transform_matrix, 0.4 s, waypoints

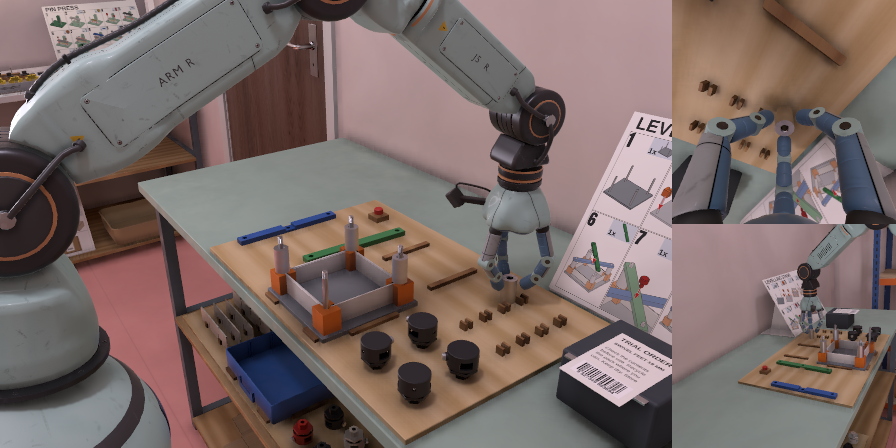R 536 -247 51, 0 0 -100, 96 -27 0, 30, tips 0 -22 146, 21 12 146, -20 12 146. Base. Camera -223 -582 517, 67 60 -42, 66 -75 -3
matrix: 0.267 0.964 0.001 0.536 0.964 -0.267 0.002 -0.247 0.002 0.000 -1.000 0.051; gripper: 0.030; thumb: 0.000 -0.022 0.146; index: 0.021 0.012 0.146; middle: -0.020 0.012 0.146
base: 0.000 0.000 0.000

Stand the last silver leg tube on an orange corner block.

matrix: 0.267 0.964 0.002 0.536 0.964 -0.267 0.002 -0.248 0.002 0.001 -1.000 0.047; gripper: 0.017; thumb: 0.000 -0.014 0.146; index: 0.014 0.008 0.146; middle: -0.014 0.008 0.146
